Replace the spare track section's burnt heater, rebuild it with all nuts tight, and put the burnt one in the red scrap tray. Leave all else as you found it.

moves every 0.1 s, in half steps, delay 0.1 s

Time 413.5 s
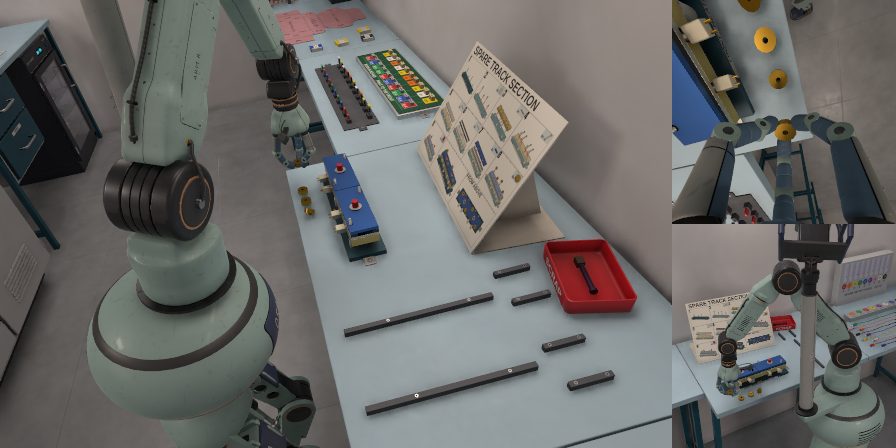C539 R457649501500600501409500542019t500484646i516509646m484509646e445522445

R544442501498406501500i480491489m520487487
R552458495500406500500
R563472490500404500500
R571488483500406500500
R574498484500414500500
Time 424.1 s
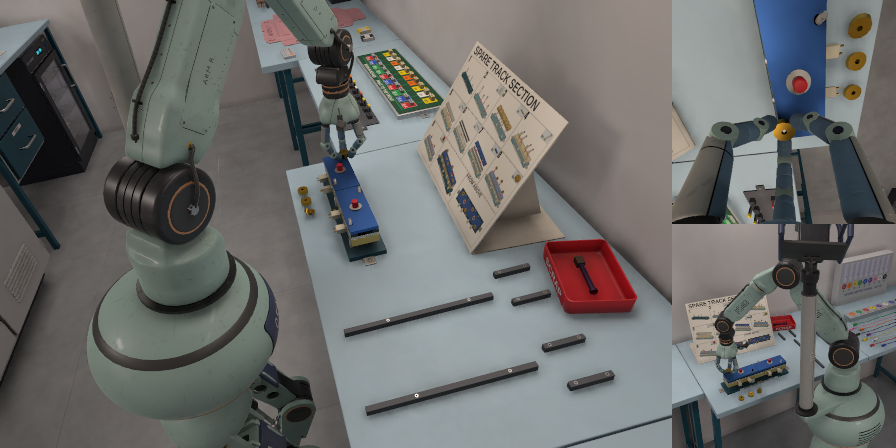C539 R485647497500600500421500561019t500483646i516507646m485509646e457525442

R501498502500614500500
R501498502500614500500
R501498502500614500500
R501498502500612500500
R503498501500614500500
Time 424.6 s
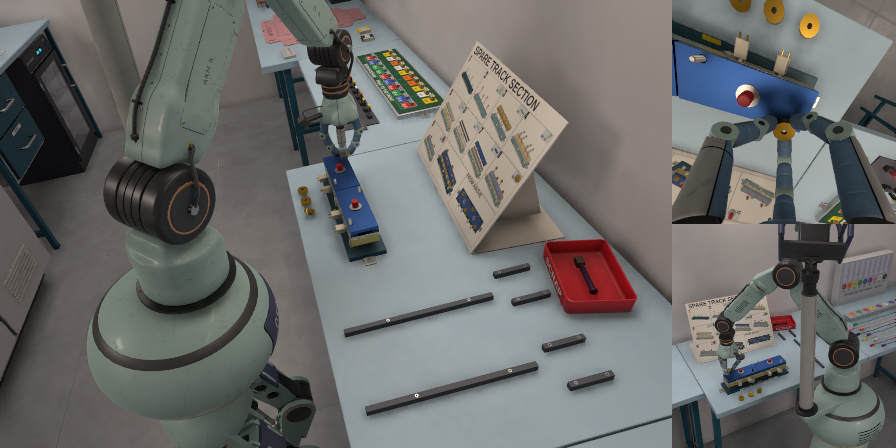C539 R485647497500600500517500598019t500483646i516507646m485509646e457525442

R503498501500614500500i479495488m518486488
R502498499500614500500
R502498499500612500500
R502498499500612500500
R502498499500614500500
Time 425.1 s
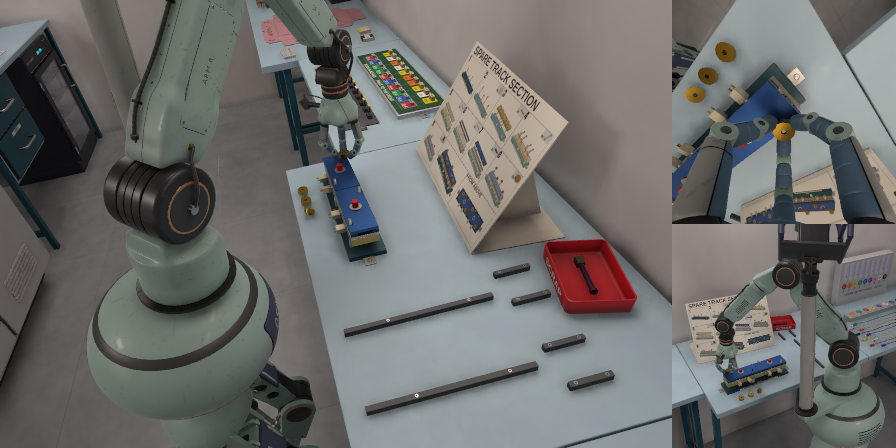C539 R485647497500600500595500531019t500483646i515507645m484509646e457525442

R502498499500612500500
R502498499500614500500
R501498497500614500500
R501498497500614500500
R499498498500614500500
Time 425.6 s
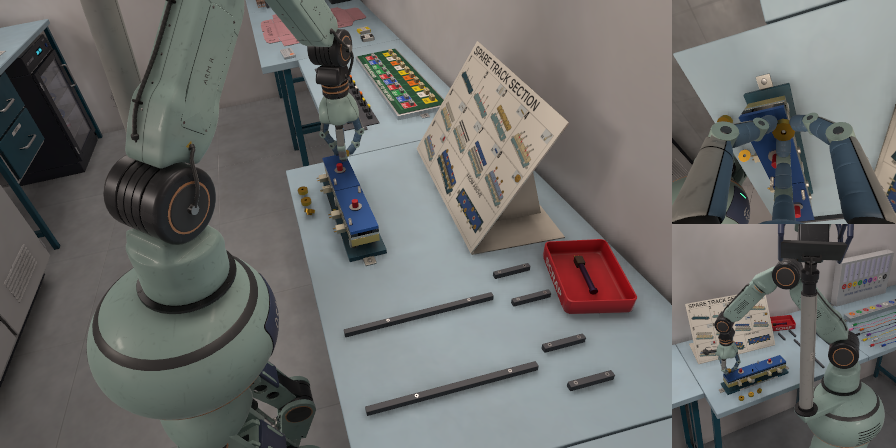C539 R485647497500600500572500431019t500483646i515508645m484508646e457525442

R499498498500614500500
R499498498500614500500
R499498498499606498500
R500496500499566498500i479495489m519488489
R500496500500522500500
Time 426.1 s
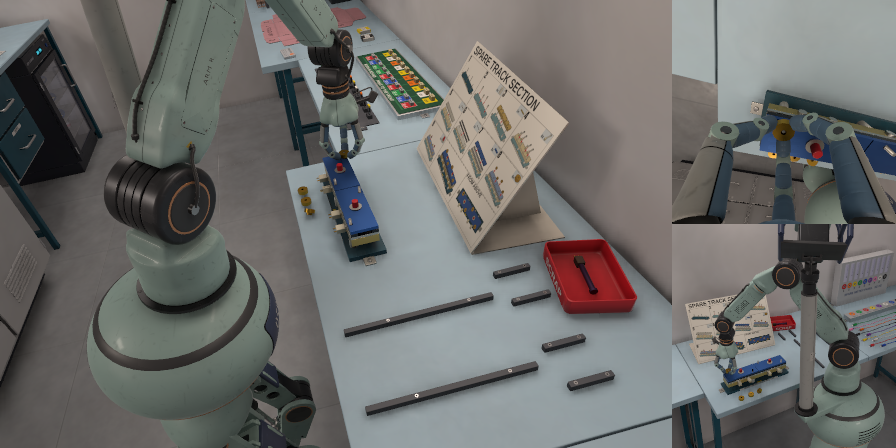C539 R485647497500600500480500402019t500483646i515508645m484508646e457525442

Rt500512495i482497492m517489491
Rt500509496i485498494m514491493
Ri485497493m515491492
R497498499
R497498499500494500500t500505498i492498497m508495497
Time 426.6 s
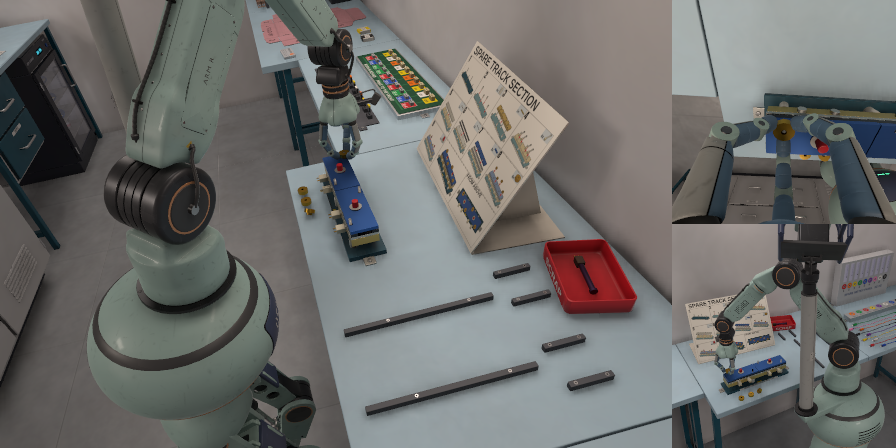C539 R485647497500600500476500403019t500483646i514509646m484509647e457525442

R497498499500480500500t500501500i499500500m500499500
R497498499500452500500t500498500i502501500m498501500
R499500498500416500500t500496500i503502500m497502500
R500500500500392500500t500497499
R500500500500384500500m498502500
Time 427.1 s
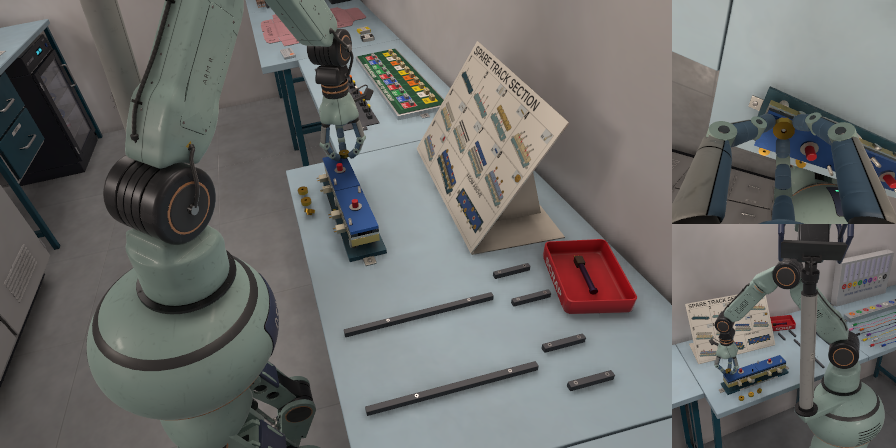C539 R485647497500600500534500406027t500479646i517511647m480510647e457525441

R500500500500382500500
R500500500500386500500i502500500
R500500500500384500500t500499501
R500500500500384500500
R500500500500384500500
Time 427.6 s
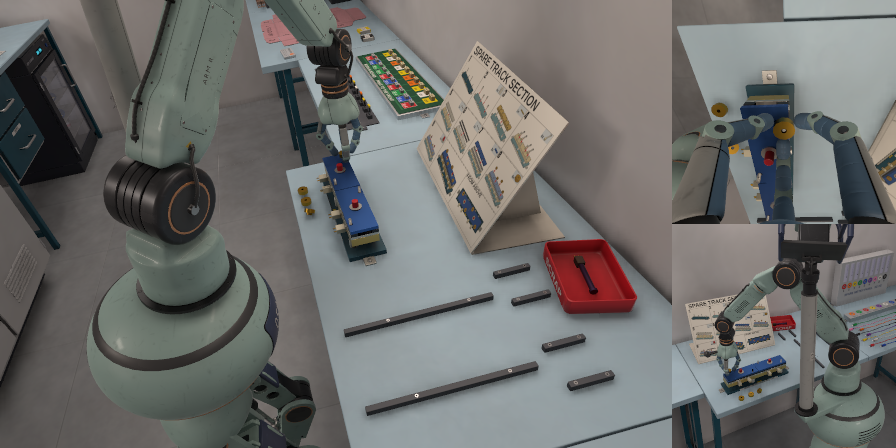C539 R485647497500600500599500489030t500477646i519511647m479511647e457525441

R500500500500386500500
R500500500500386500500
R500500500500386500500
R500500500500382500500
R500500500500384500500
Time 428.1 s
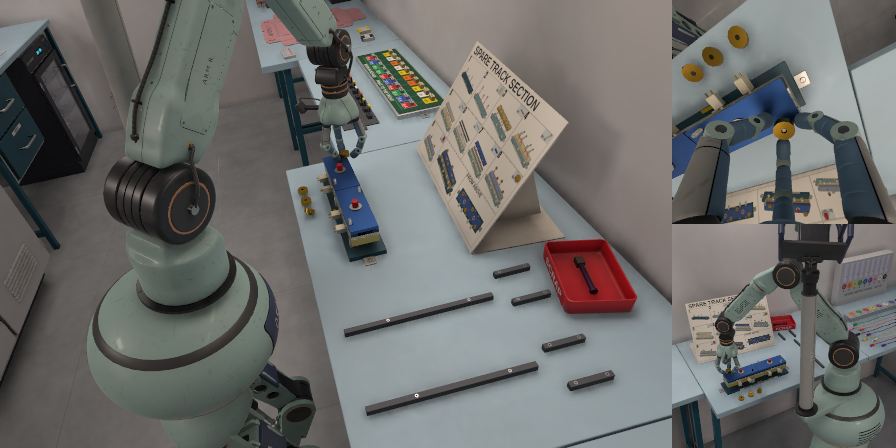C539 R485647497500600500555499583030t500477647i520511647m479511647e457524441

R500500500498384501500
R500500500498384501500
R498500501500386500500
R498500501500384500500
R500500500500382500500
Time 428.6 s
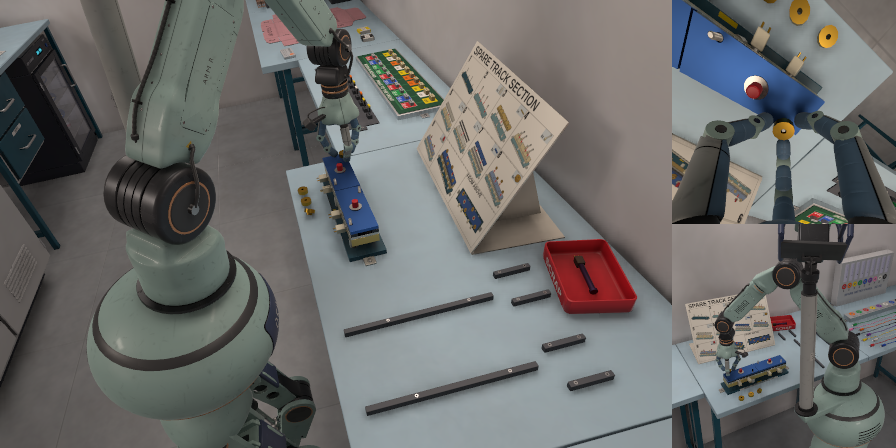C539 R485647497500600500451500587030t500477647i520511647m479511647e457525442

R500500500500384500500
R500500500500384500500
R500500500500384500500
R500500500500386500500
R500500500500384500500
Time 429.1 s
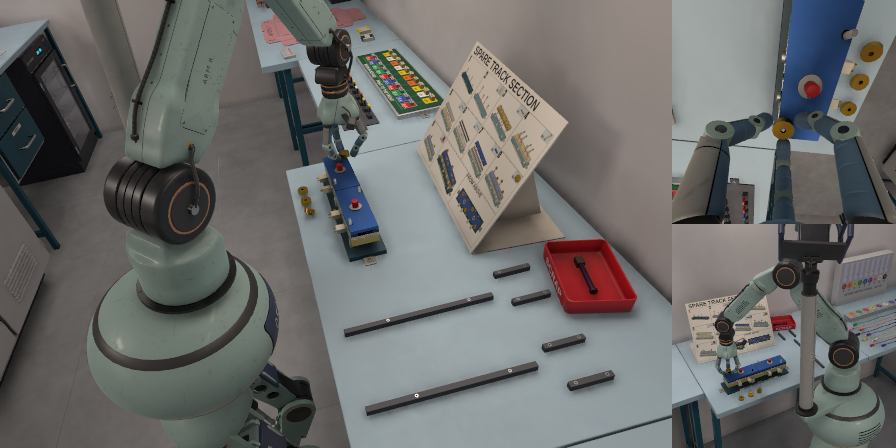C539 R485647497500600500400500495030t500477647i520511647m479511647e457525442

R500500500500384500500
R500500500500384500500
R500500500500410500500
R500500500500458500500
hold
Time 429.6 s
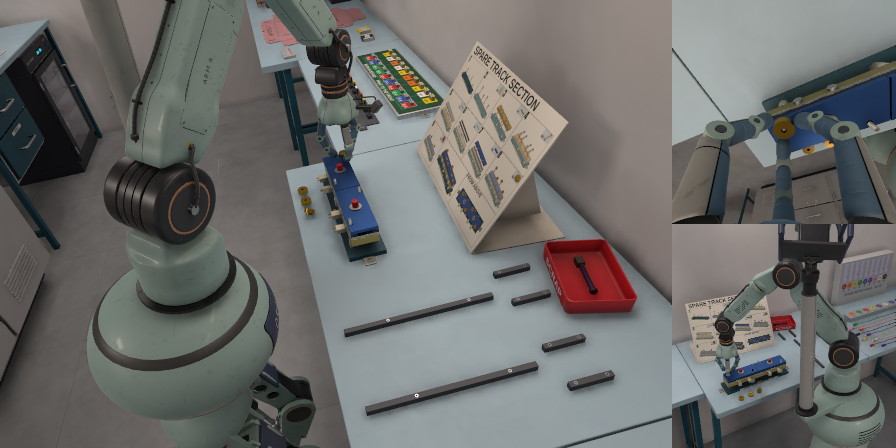C539 R485647497500600500438500422030t500477647i520511647m479511647e457525442

hold
R500500500500502500500t500505500i495497500m506498499
R500500500500504500500
R500500500500506500500t500505500m505497500
R500500500500512500500t500501500i499500500m504497500
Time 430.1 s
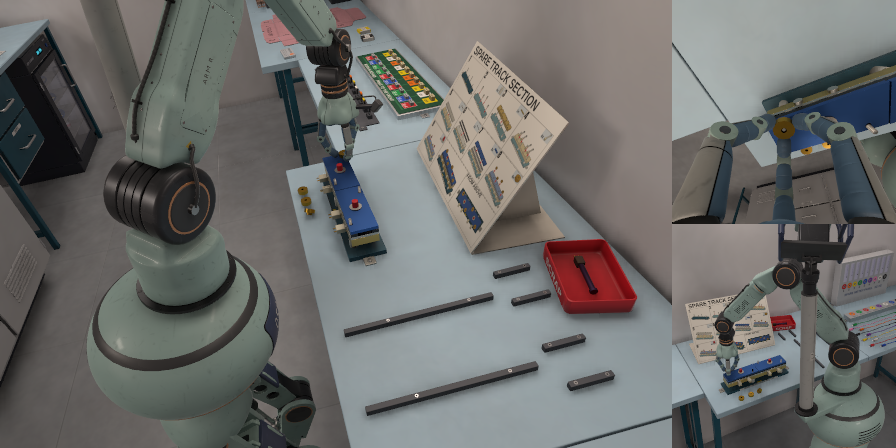C539 R485647497500600500436500423022t500481647i517510647m484510647e457525442

R500500500500528500500t500506497i492495496m507496496
R500500500500548500500t500512495i485491492m514492492
R500500500500576500500t500512494i484491491
R500500500500602500500
R500500500500612500500t500512494i484492491m513491492
